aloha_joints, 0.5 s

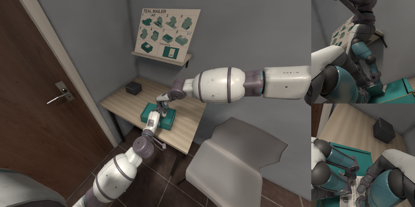R joints 121 19 -117 98 72 -38 31, 696 123 877, -1 -12 -99, 54 83 -11, 7, tips 21 44 153, 30 70 154, 6 72 154. L joints 15 19 -22 125 128 37 -111, 645 139 879, 81 -3 -58, -58 -15 -80, 0, tips 21 -48 153, 31 -63 154, 6 -67 153. Torso joints 463. Base. Head 18 44. Camera 203 25 1426, 69 22 -69, 30 -95 0
[0.258, 0.334, -0.378, 2.184, 2.227, 0.647, -1.935, 0.00, 0.021, -0.048, 0.153, 0.031, -0.063, 0.154, 0.006, -0.067, 0.153, 2.107, 0.338, -2.036, 1.706, 1.263, -0.661, 0.547, 0.06, 0.021, 0.044, 0.153, 0.030, 0.070, 0.154, 0.006, 0.072, 0.154, 0.463, 0.000, 0.000, 0.000, 0.306, 0.764]

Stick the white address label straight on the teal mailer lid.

[0.269, 0.338, -0.381, 2.188, 2.241, 0.658, -1.945, 0.00, 0.022, -0.047, 0.153, 0.031, -0.064, 0.154, 0.006, -0.068, 0.153, 2.103, 0.333, -2.041, 1.702, 1.263, -0.663, 0.544, 0.08, 0.022, 0.043, 0.154, 0.031, 0.077, 0.156, 0.006, 0.072, 0.154, 0.462, 0.000, 0.000, 0.000, 0.306, 0.764]
